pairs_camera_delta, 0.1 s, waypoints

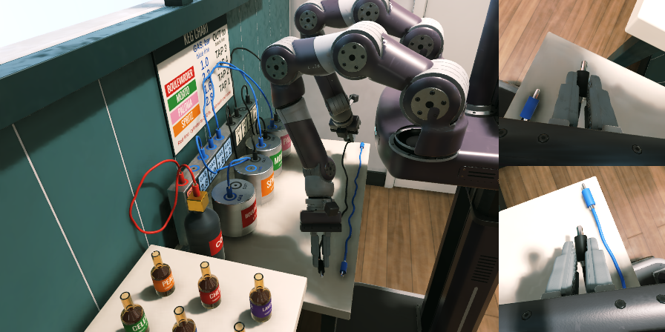R 370 -105 1330, 40 42 81, 85 16 -50, 14. L 172 231 870, 0 100 -7, -100 1 8, 14. Base. Camera 740, -7 -84 -54

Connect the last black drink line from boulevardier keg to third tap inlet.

R: position x=-47 y=-45 z=-16 rotation rx=-3.4 ry=+6.3 rz=+20.2 grip=-14 | L: position x=-20 y=-42 z=+7 rotation rx=+10.5 ry=-16.5 rz=-10.5 grip=-13 | base forward=+0 left=+0 turn_left=+0.0
